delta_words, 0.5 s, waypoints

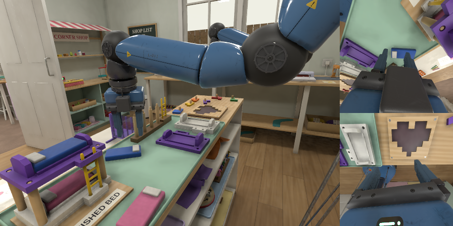R 207 158 893, -1 100 0, 33 0 94, 94. L -122 211 490, -1 99 11, -100 0 -6, 47. Camera 329, -1 32 95, 100 5 0

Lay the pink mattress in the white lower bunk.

R right 0 L right 9 down 6 near 27 tipaway 5 cw 34 tipleft 2
